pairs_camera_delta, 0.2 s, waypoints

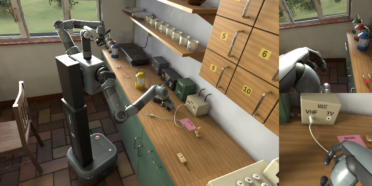R 219 124 1488, -24 56 79, 92 38 2, 13, tips 17 26 108, 26 67 109, 6 44 75, -13 40 67. L -351 -459 1780, 25 62 74, 74 37 -56, 13, tips 17 -26 107, 26 -67 109, 6 -44 75, -13 -40 67. Base. Camera 1892, 7 -82 -57

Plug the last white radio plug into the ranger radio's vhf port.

R: position x=-12 y=+5 z=-5 rotation rx=+1.5 ry=-6.2 rz=-5.9 grip=-1 thumb thumb_x=+0 thumb_y=+0 thumb_z=+0 index index_x=+0 index_y=+0 index_z=+0 middle middle_x=+0 middle_y=+0 middle_z=-1 ring ring_x=+0 ring_y=+0 ring_z=+0 | L: position x=+0 y=+0 z=+0 grip=+1 thumb thumb_x=+0 thumb_y=+1 thumb_z=+1 index index_x=+0 index_y=-1 index_z=+0 middle middle_x=+0 middle_y=+0 middle_z=+1 ring ring_x=+0 ring_y=-1 ring_z=+0 | base forward=+0 left=+0 turn_left=+0.0
